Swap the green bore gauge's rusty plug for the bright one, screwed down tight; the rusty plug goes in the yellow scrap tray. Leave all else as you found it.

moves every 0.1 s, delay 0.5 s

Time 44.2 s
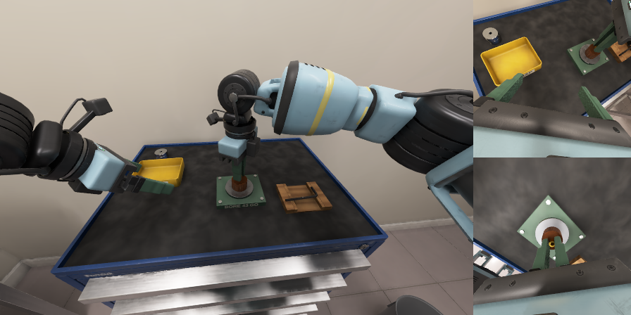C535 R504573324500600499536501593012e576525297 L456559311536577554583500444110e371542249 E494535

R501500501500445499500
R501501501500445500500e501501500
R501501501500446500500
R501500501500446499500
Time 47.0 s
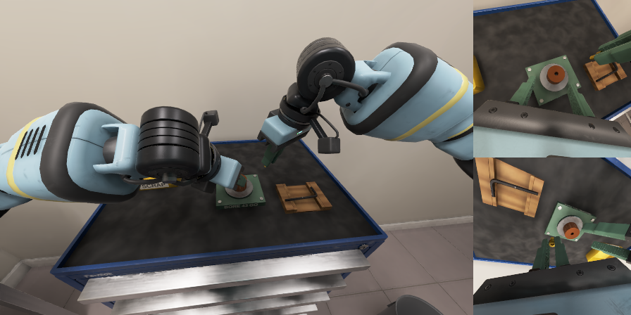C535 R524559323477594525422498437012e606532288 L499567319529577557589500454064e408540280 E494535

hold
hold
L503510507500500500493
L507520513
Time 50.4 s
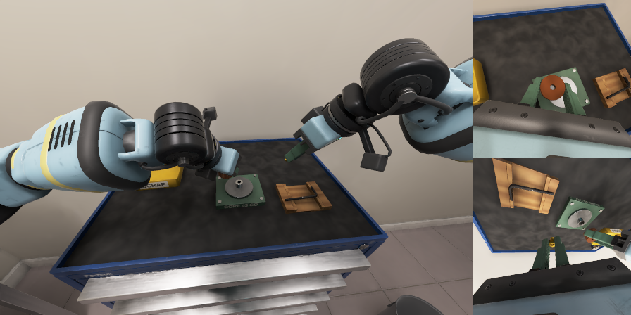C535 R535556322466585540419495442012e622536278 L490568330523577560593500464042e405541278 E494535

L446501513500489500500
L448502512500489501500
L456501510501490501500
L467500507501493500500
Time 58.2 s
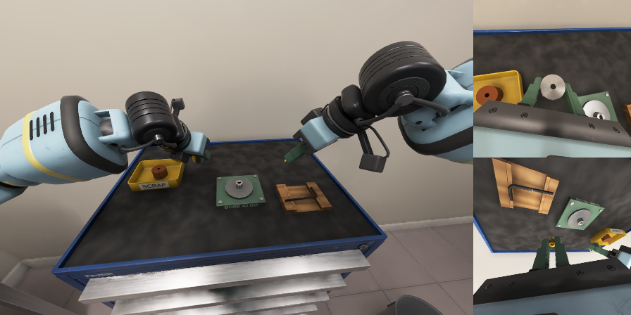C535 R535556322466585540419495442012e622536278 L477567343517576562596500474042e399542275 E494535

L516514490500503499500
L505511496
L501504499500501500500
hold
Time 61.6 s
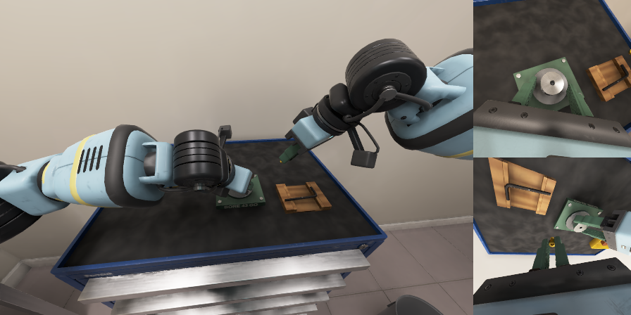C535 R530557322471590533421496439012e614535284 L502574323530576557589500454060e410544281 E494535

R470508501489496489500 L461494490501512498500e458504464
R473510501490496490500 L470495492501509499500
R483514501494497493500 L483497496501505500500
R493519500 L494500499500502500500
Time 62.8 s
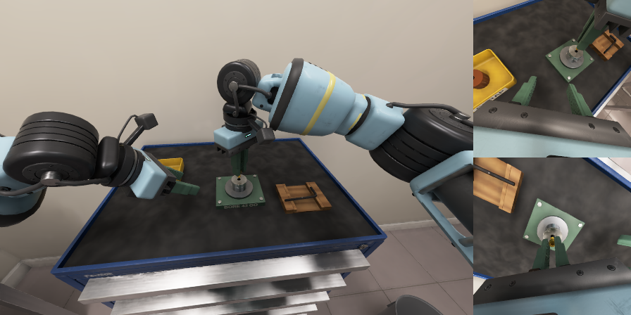C535 R505568324500600499429499430012e574531298 L473566314547573549572500431060e378546259 E494535

R500506500
R500506500
R500505500
R500505500
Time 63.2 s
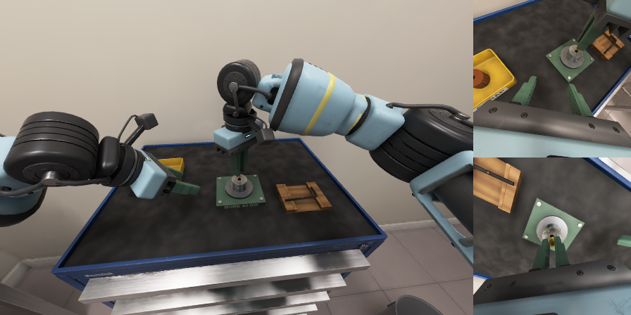C535 R505569324500600499429499430012e574532298 L473566314547573549572500431060e378546259 E494535

R500506500e501499500
hold
hold
hold
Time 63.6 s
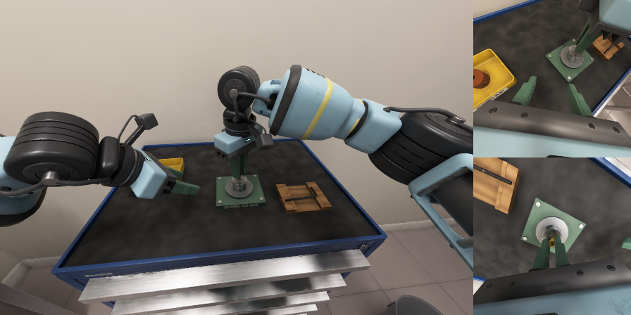C535 R505572324500600499429500430012e575533298 L473566314547573549572500431060e378546259 E494535

hold
R500502500500522500500
R500502500500545500500
R500502500500554500500
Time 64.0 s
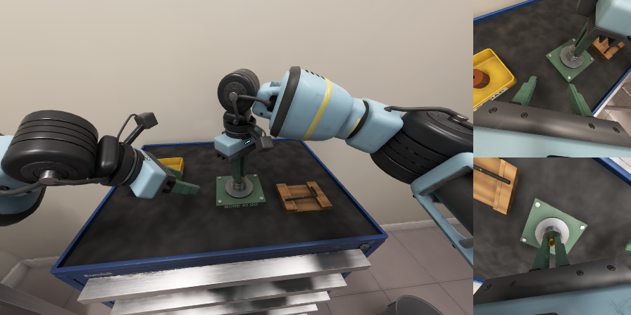C535 R505572324500600499429500430012e575532298 L473565314547573549572500431060e378545259 E494535

R500502500500555500500
R500502500500556500500
R500502500501556500500e502493498
R500502500501555500500
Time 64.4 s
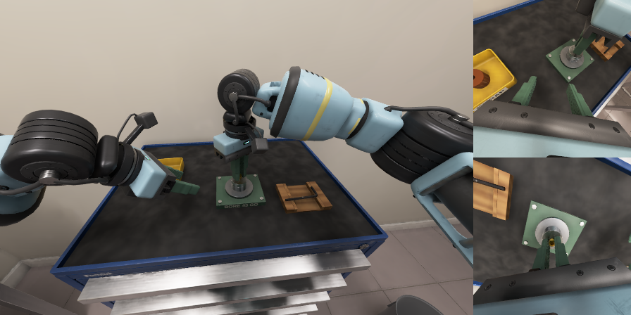C535 R505573324500600499415500447012e575532298 L473565314547573549572500431060e378545259 E494535

R500502500500555501500
R500502500500555501500
R500502500500555500500
R500502500500555500500e500491498
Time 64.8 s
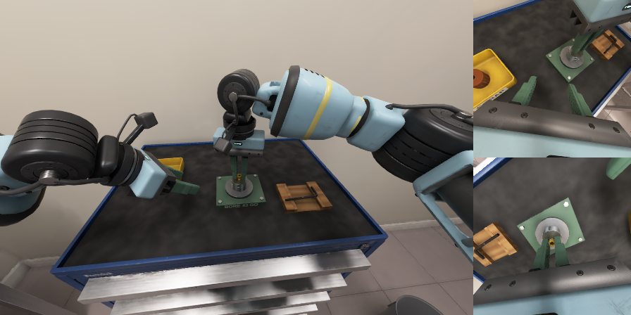C535 R505573324500600499403500525012e575531298 L473565314547573549572500431060e378546259 E494535

R500502500501555500500
R500502500501555500500
R500501500500555500500
R500501500500555500500
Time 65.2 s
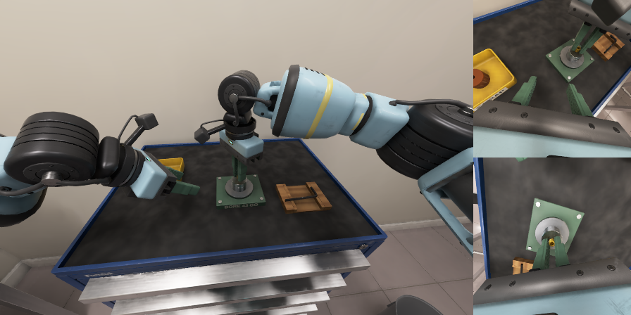C535 R505573324500600499452500588012e575529298 L473566314547573549572500431060e378546259 E494535

R500501500500555500500
R500501500500555500500
R500501500501555500500e500491497
R500501501501555500500
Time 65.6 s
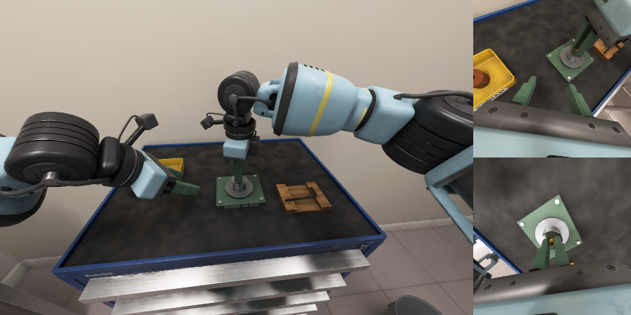C535 R505573324500600500532500595012e576526297 L473566314547573549572500431060e378546259 E494535

R500501501500555500500
R500501501500554501500
R500501501501555500500e500489496
R500501501501555500500
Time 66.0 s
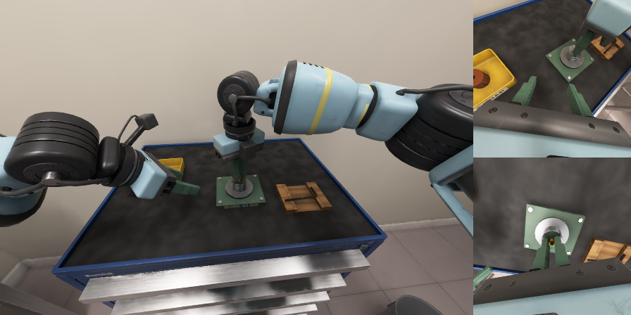C535 R505573324500600499595500532012e575522296 L473566314547573549572500431060e378546259 E494535

R500501501501555500500
R500501501500555500500
R500501501500551501500
R500501501501532500500
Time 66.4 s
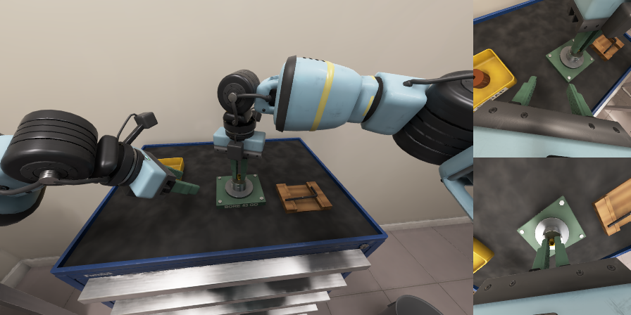C535 R505573324500600499588500452012e575519295 L473565314547573549572500431060e378545259 E494535

hold
hold
hold
R500501501500500500510
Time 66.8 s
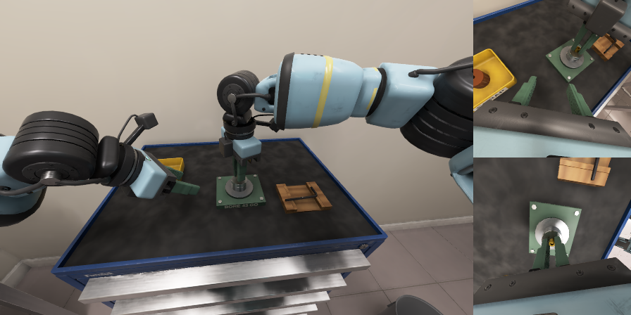C535 R505573324500600499527499404012e575515293 L473565314547573549572500431060e378546259 E494535

R500501501500500500507
hold
hold
R499500499500487500500e500498499
R500500500500466500500
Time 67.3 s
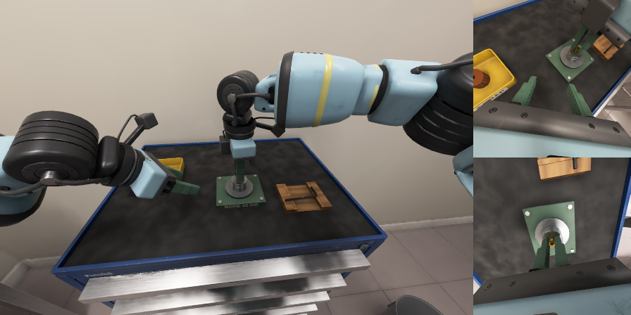C535 R505573324500600499517499401012e574515293 L473565314547573549572500431060e378546259 E494535

R500500500500451500500
R500500500500446500500
R500500500500445500500
R500500500500445500500
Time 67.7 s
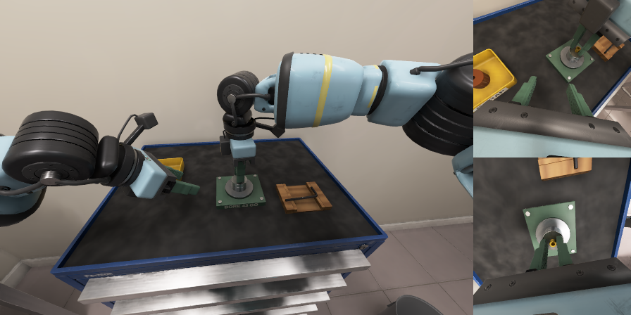C535 R505574324500600499517499401019e574515293 L473565314547573549572500431060e378546259 E494535

R500500500500446499500
R500500500500446499500
R500500500500445500500
R500500500500445500500e501507502
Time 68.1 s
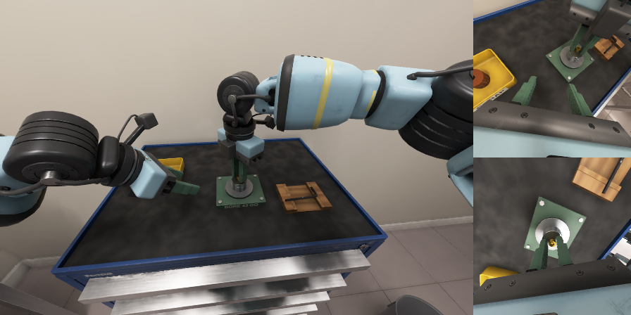C535 R504573324500600499579500438019e575519294 L473566314547573549572500431060e378546259 E494535

R500500500500446500500
R500500500499446500500
R500500500499445499500
R500501500500445499500e499503501
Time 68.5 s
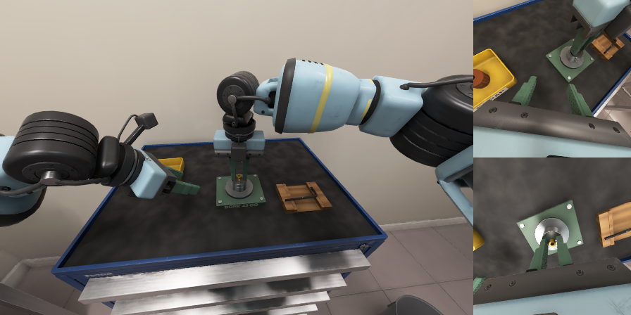C535 R504573324500600500600500505019e575522295 L473566314547573549572500431060e378546259 E494535

R500501500500446500500
R500500500500446500500 L500500500
R500500500500445500500
R500500500499445500500
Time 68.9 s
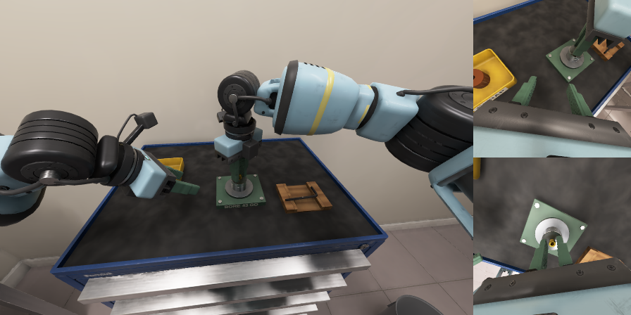C535 R505573324500600499556501583019e575526297 L473565314547573549572500431060e378545259 E494535

R500500500499446500500
R500500500500446500500
R500500500500445500500
R500500500500445500500
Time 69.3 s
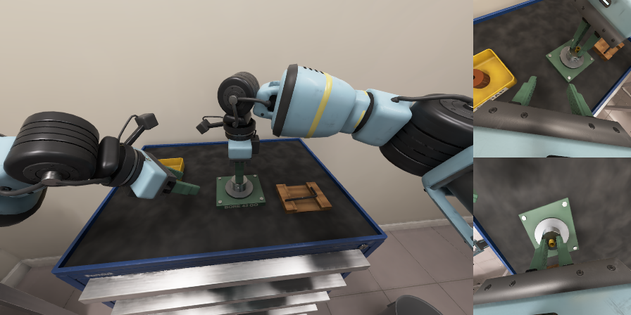C535 R505574324500600500489500599019e575528297 L473566314547573549572500431060e378546259 E494535

R500500500500445500500e499500501
R500501499500446499500
R500500500500446499500
R500500500500445500500
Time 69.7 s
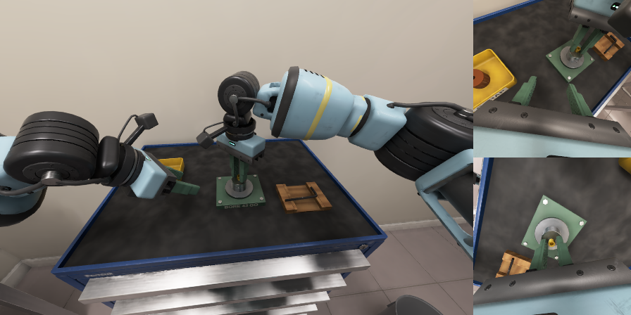C535 R505574324500600499420500560019e575531298 L473566314547573549572500431060e378546259 E494535

R500500500500458500500
R500500500500480500500
hold
R500500500
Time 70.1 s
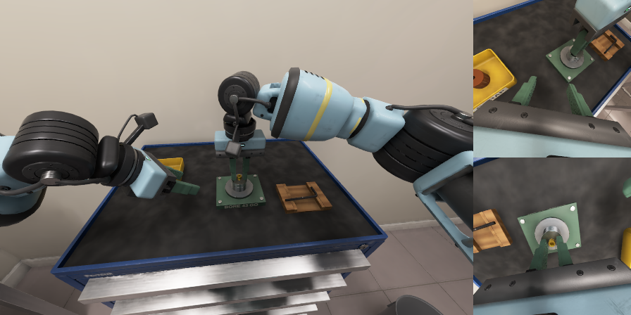C535 R505573324500600500402500483019e575532298 L473565314547573549572500431060e378546259 E494535

R500500500500500500500
hold
hold
R500500500500500500481
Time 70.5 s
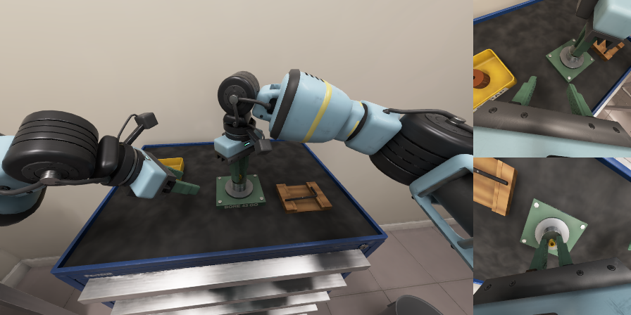C535 R504573324500600500428500431019e575533298 L473565314547573549572500431060e378546259 E494535

hold
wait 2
R500500500500512500500
R500500500500534500500
R500500500500549500500
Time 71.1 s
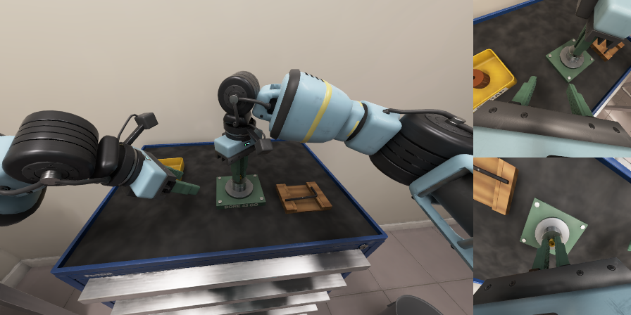C535 R505573324500600500428500431012e575533298 L473565314547573549572500431060e378546259 E494535

R500500500500554500500
R500500500500555500500e501493499
R500500500500555500500
R500500500500555500500
R499500500501555500500
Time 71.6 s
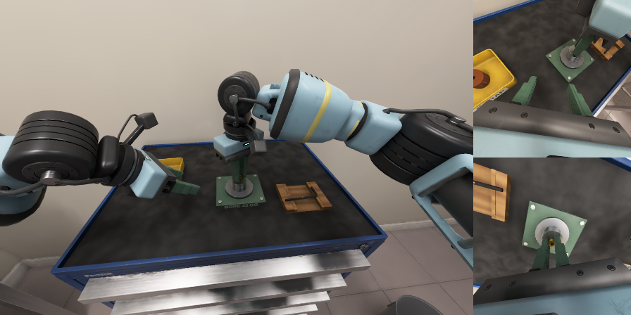C535 R505573324500600500414500449012e575533298 L473565314547573549572500431060e378546259 E494535

R499500500501554500500
R499500500500554501500e502493498
R499500500500555501500
R499500500501555500500
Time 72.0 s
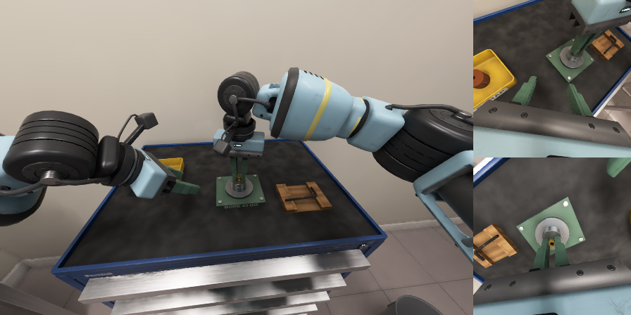C535 R505574324500600499404500527012e575531298 L473565314547573549572500431060e378546259 E494535

R499500500501555500500
R499500500501554501500
R499500500501554501500e500491498
R499500501500555500500
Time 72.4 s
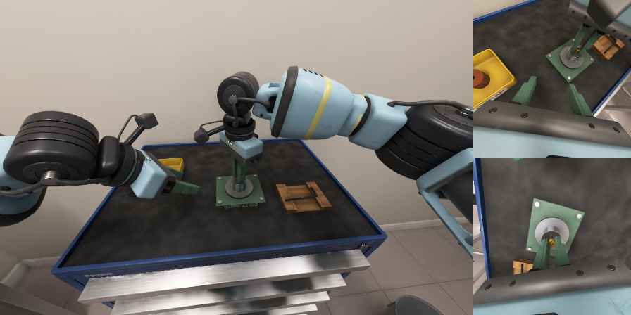C535 R505574324500600499454501589012e575529297 L473565314547573549572500431060e378546259 E494535

R499500501500555500500
R499500501501555500500
R500500501501555500500
R500500501501555500500
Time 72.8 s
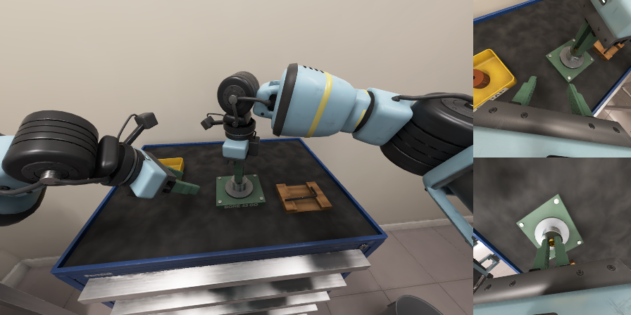C535 R505574324500600499533501594012e575527297 L473565314547573549572500431060e378546259 E494535

R500500501501555500500e499490497
R500500501501554500500
R500500501501554500500
R500500501501555500500
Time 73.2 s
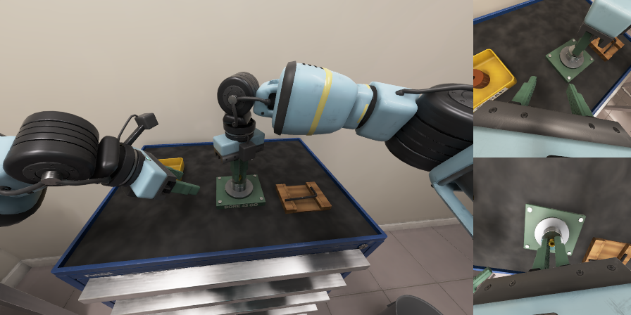C535 R505574324500600499592500540012e575524296 L473566314547573549572500431060e378546259 E494535

R500500501501555500500e498489496
R500500501501555500500
R500500501501542500500
R500500501500521500500
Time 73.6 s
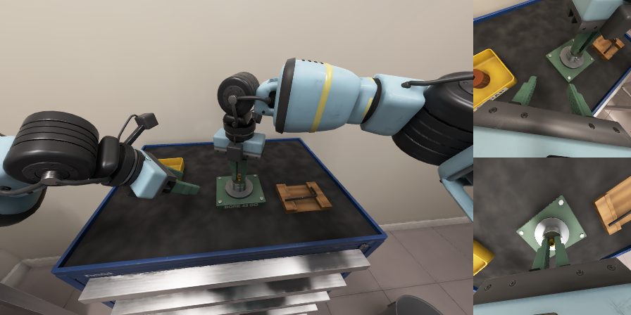C535 R505574324500600499592500460012e575520295 L473566314547573549572500431060e378546259 E494535

hold
hold
R500500501501499500510
R500500501501499500507
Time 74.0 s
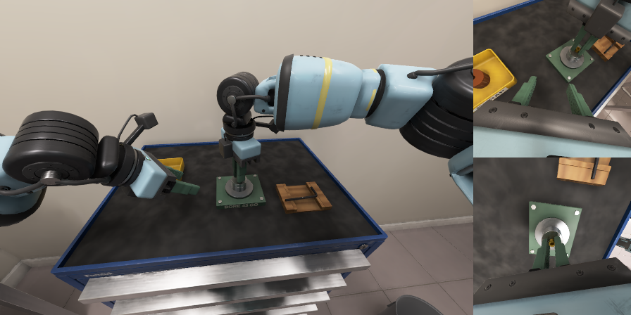C535 R504574324500600499526499403012e574515293 L473565314547573549572500431060e378546259 E494535

hold
hold
R500500500499496500500
R500500500499477500500
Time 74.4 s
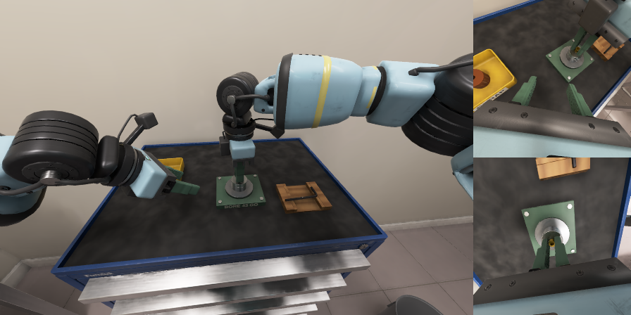C535 R504574324500600499515499401012e574515293 L473565314547573549572500431060e378546259 E494535

R500500499500457500500
R500500499500448500500
R500500500500446500500e500507503
R500500501500445500500
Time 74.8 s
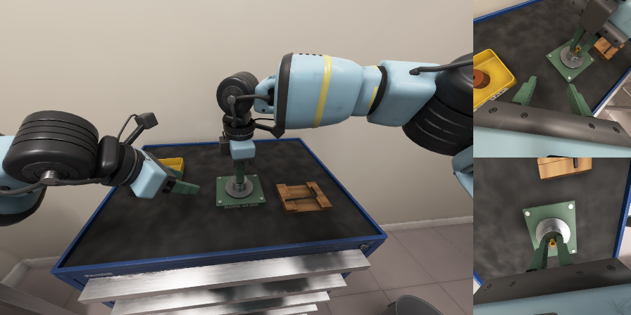C535 R504574324500600500517500401019e574515293 L473565314547573549572500431060e378546259 E494535

R500500500500445500500
R500500500500446499500
R501500500500446499500
R500500500499445500500
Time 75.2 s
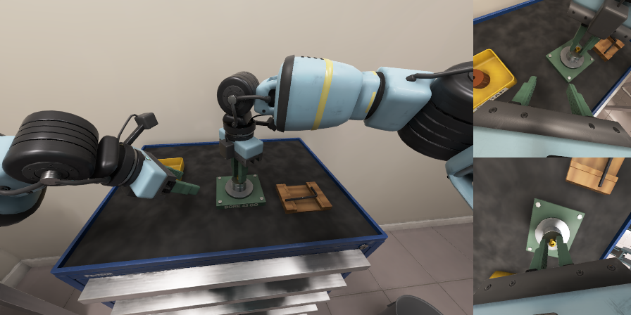C535 R504574323500600499564500423019e575518294 L473565314547573549572500431060e378546259 E494535

R500500500499445500500
R500500500500445500500e500503501
R500500500500445500500
R500499500500445500500
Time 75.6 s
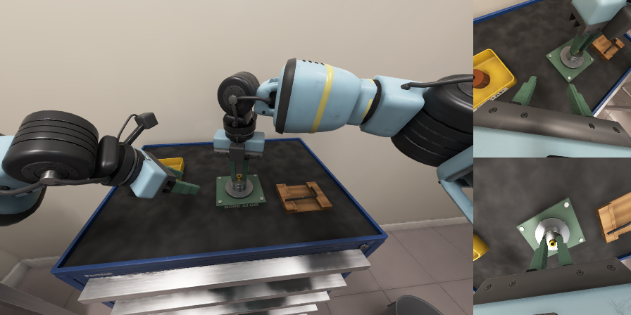C535 R504574324500600500600500504019e575522296 L473565314547573549572500431060e378545259 E494535

R500500500500446500500
R500501500500446500500
R500500500500445500500
R500500499500445500500
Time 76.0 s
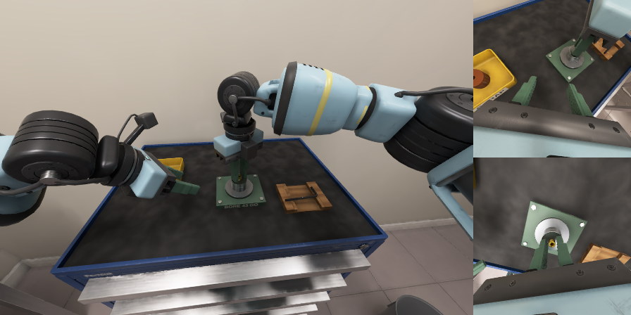C535 R505574324500600499573501569019e575525296 L473565314547573549572500431060e378545259 E494535

R500500500500446499500
R500500500500445499500
R499500500499445500500e499501500
R500500500499445500500
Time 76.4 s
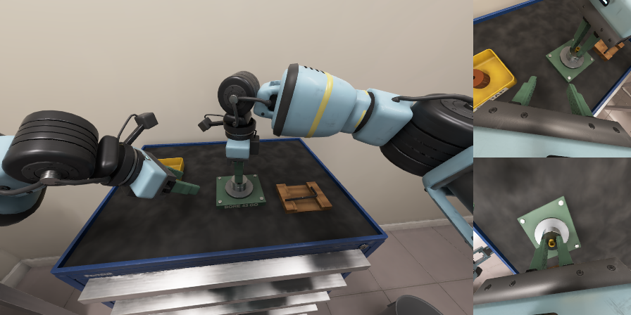C535 R505574324500600500500500600019e576528297 L473565314547573549572500431060e378545259 E494535

R500500500500445500500
R500501500500445500500
R500500500500445500500
R500500500500446500500
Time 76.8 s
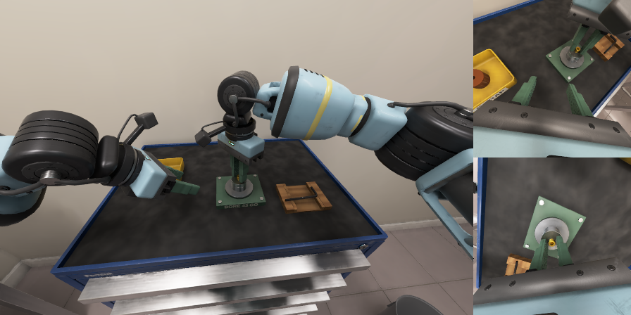C535 R505573324500600500427500568019e575530298 L473565314547573549572500431060e378546259 E494535

R500500500500449500500
R500500500500468499500
R500500500500489499500
R500500500500498500500
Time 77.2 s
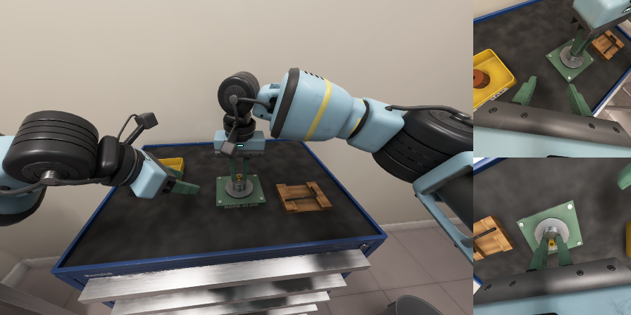C535 R505574324500600500400500492019e575532298 L473565314547573549572500431060e378546259 E494535

hold
hold
R500500500500500500481
hold
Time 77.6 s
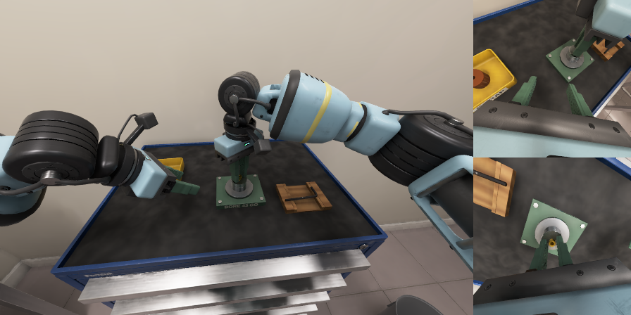C535 R504574324500600499428500431019e575534298 L473565314547573549572500431060e378546259 E494535

hold
hold
R500500500500504500500
R500500500500523500500
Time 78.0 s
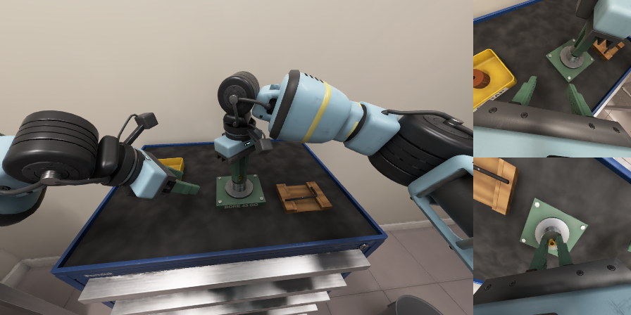C535 R505574324500600500428500430019e575534298 L473565314547573549572500431060e378546259 E494535

R500500500500543500500
R500500500500553500500e500492499
R500500500500555500500
R500500500501555500500
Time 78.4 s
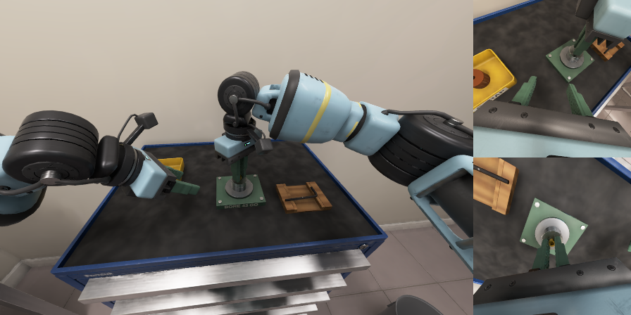C535 R505574324500600500428500430012e575534298 L473565314547573549572500431060e378546259 E494535

R500500500501555500500
R500500500500554500500
R499500500500554500500
R499500500501555500500
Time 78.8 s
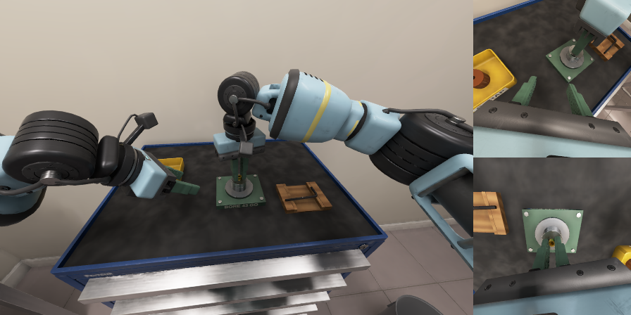C535 R505574324500600499403500476012e575532298 L473565314547573549572500431060e378546259 E494535

R499500500501555501500e501491498
R499500500501555501500
R499500500500554501500
R499500500500555500500
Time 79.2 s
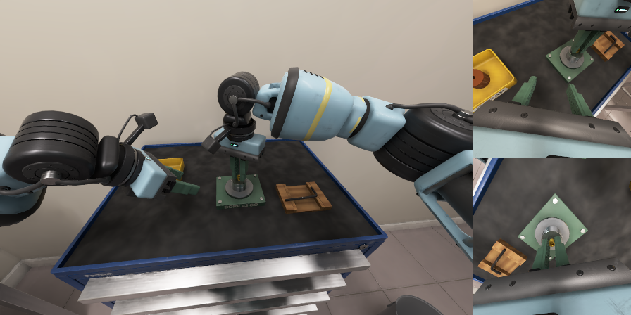C535 R505574324500600499422501563012e575530298 L473565314547573549572500431060e378546259 E494535

R499500500501555500500
R499500500501555500500
R499500501501555501500e500492498
R499500501501555501500
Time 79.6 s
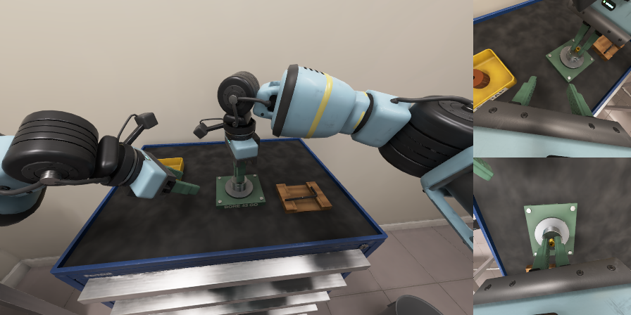C535 R505574324500600500483500599012e575528297 L473565314547573549572500431060e378546259 E494535

R500500501501554500500
R500500501500554500500
R500500501500555501500e500490497
R500500501501555500500
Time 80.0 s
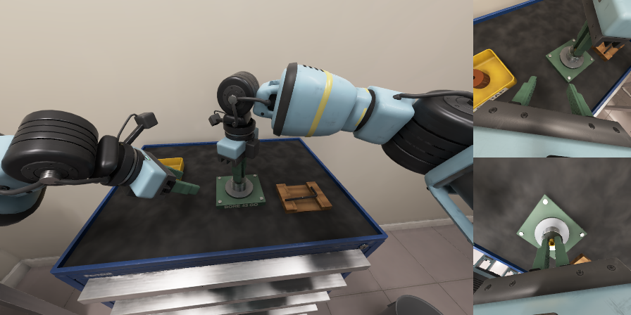C535 R505574323500600499568500573012e575525296 L473565314547573549572500431060e378545259 E494535

R500499501501554500500
R500499501501555500500
R500499501500555500500
R500499501500555500500
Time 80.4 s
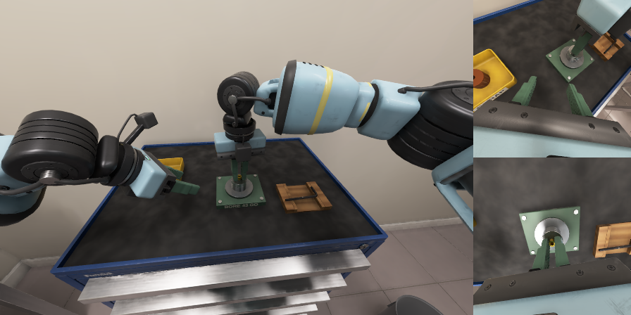C535 R505574323500600499599500511012e575523296 L473565314547573549572500431060e378545259 E494535

R500499501501551500500e498489496
R500499501501532500500
R500499501501512500500
hold
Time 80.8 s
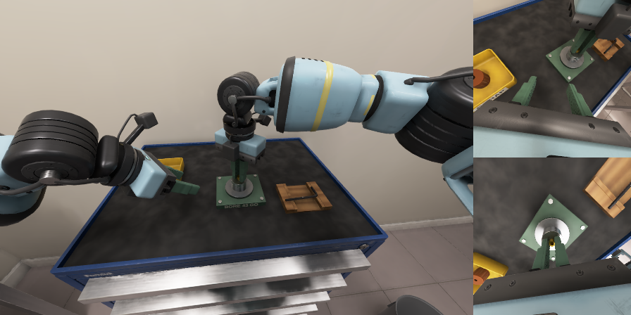C535 R505574323500600499576499435012e575519294 L473565314547573549572500431060e378545259 E494535

hold
R500499501500499500510
R500499501500499500507
hold
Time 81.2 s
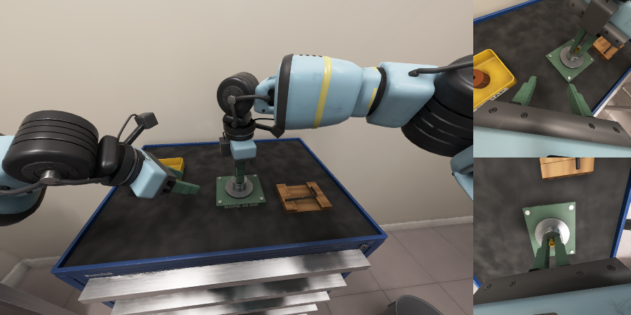C535 R505574324500600499518499402012e574515293 L473565314547573549572500431060e378546259 E494535

hold
R500501499500496500500
R500500500500477500500
R500500500500457500500
